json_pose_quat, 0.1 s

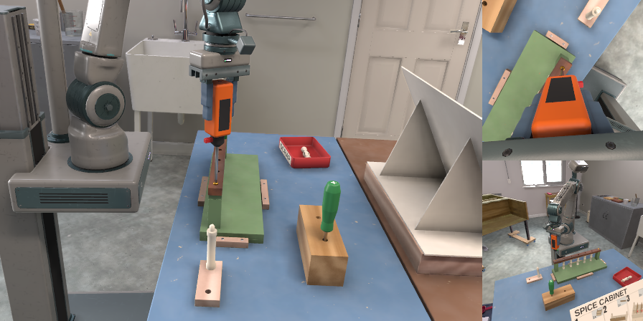R 354 -253 289, 0 -2 -100, -85 -53 1, 42. Base. Camera 310 -1101 563, 10 91 -41, 99 -9 5
{"arm": {"position": [0.354, -0.253, 0.289], "rotation": [0.008, 0.876, -0.482, 0.004], "gripper": 0.042}, "base": [0.000, 0.000, 0.000]}

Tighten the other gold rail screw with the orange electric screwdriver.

{"arm": {"position": [0.354, -0.249, 0.310], "rotation": [0.008, 0.878, -0.478, 0.004], "gripper": 0.032}}
